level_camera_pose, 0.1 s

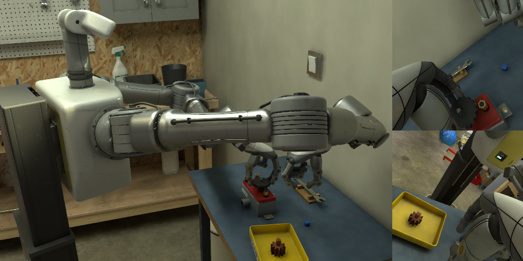R 268 539 908, -1 100 -1, -100 -1 8, 12, tips 16 31 122, 18 70 124, 7 47 80, -11 43 71. L 186 594 1048, 0 100 0, -96 0 -27, 49, tips 12 -13 134, 26 -78 136, 7 -77 136, -11 -46 60. Base. Camera 692, -1 37 93, 100 4 0
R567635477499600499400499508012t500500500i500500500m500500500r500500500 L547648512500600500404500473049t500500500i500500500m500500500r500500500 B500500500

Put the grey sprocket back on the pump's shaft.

L547648512500600500404500473050t500501500i500499500m500499500
